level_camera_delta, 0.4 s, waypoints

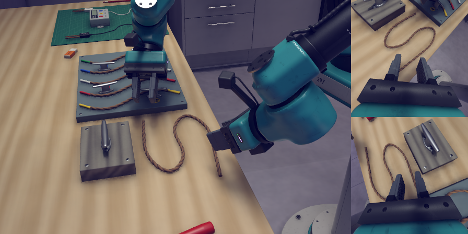R -88 450 801, -8 67 -74, -99 0 10, 27. L 79 450 635, -58 60 55, 68 -1 74, 39. Camera 1383, -2 54 84, 100 3 0

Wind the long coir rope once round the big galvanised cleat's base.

R491570490500502500500 L487567505500503500500
